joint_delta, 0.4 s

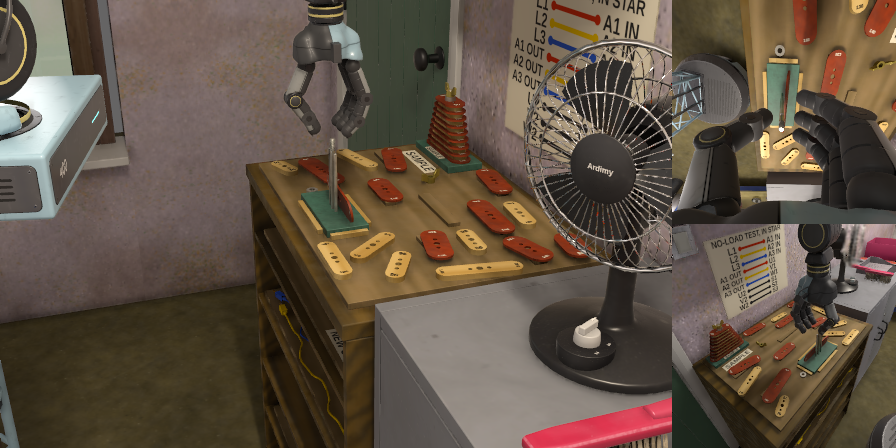R joints -56 35 -20 113 20 35 10, 523 390 181, 1 0 -100, 98 22 1, 29, tips 0 -28 174, 30 24 177, 0 24 177, -30 25 178. Torso joints 644. Camera 443 -1026 642, 6 90 -42, 100 -7 -1

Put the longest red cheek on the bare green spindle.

R511499503506501495490503t500499501i500502501m500502501r500501501
